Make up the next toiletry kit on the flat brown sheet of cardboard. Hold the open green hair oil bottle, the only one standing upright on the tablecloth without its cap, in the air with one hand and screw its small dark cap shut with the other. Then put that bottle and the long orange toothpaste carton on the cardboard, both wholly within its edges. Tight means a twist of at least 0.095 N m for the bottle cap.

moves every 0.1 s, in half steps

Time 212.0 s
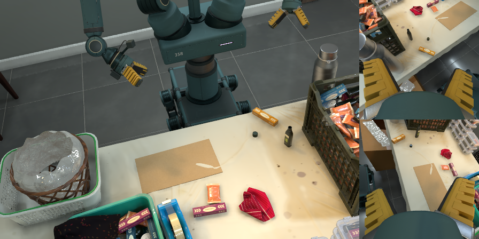C546 R446721520575560473497461408087e413628589 L581713564476566429414520547087e573617650

hold
hold
hold
hold
hold
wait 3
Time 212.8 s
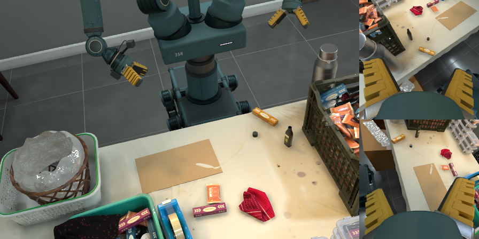C546 R446721520575560473497461408087e413628589 L581713564476566429414520547087e573617650

hold
hold
hold
hold
hold
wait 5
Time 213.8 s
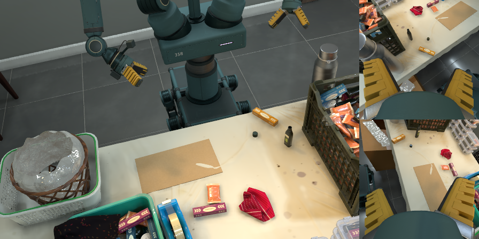C546 R446721520575560473497461408087e413628589 L581713564476566429414520547087e573617650

hold
hold
hold
hold
hold
hold
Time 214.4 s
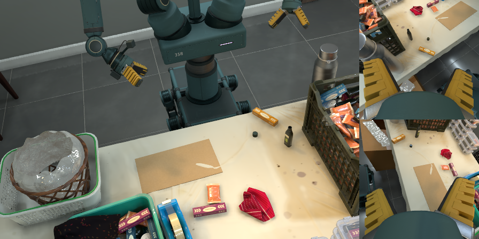C546 R446721520575560473497461408087e413628589 L581713564476566429414520547087e573617650

hold
hold
hold
hold
hold
hold
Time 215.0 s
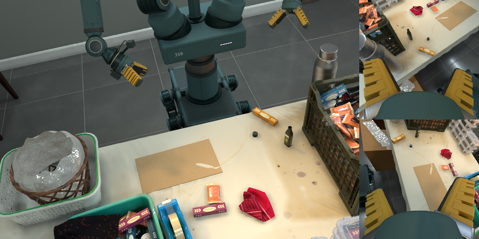C546 R446721520575560473497461408087e413628589 L581713564476566429414520547087e573617650

hold
hold
hold
hold
hold
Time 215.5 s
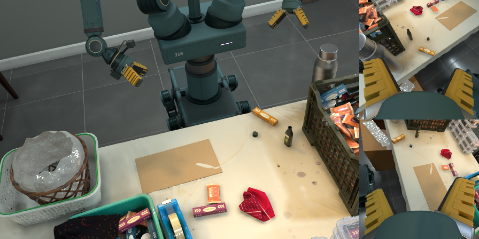C546 R446721520575560473497461408087e413628589 L581713564476566429414520547087e573617650

hold
hold
hold
hold
hold
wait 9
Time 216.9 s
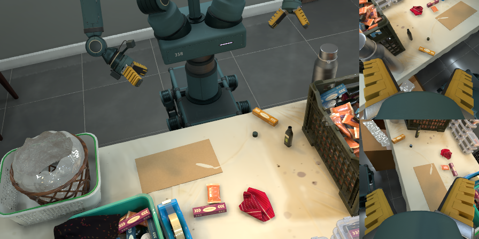C546 R446721520575560473497461408087e413628589 L581713564476566429414520547087e573617650

hold
hold
hold
hold
hold
hold
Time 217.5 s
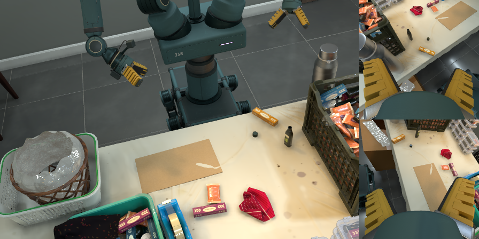C546 R446721520575560473497461408087e413628589 L581713564476566429414520547087e573617650

hold
hold
hold
hold
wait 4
R527510490504506501500 L490498482503500500500
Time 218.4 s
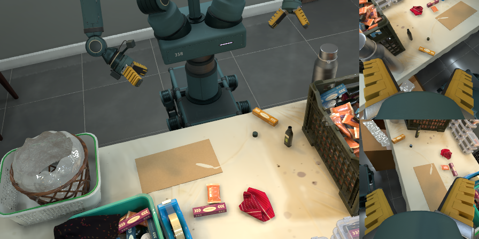C546 R446721520575560473497461408087e413628589 L581713564476566429414520547087e573617650

R556522480510512501500 L478498465506500500500
R585532468513518501500 L468500444510500498500
R592534464514520503500 L463504435511500497500
R599536465517522503500 L458508431511502497500
R603538464517522503500 L457514430513502498500
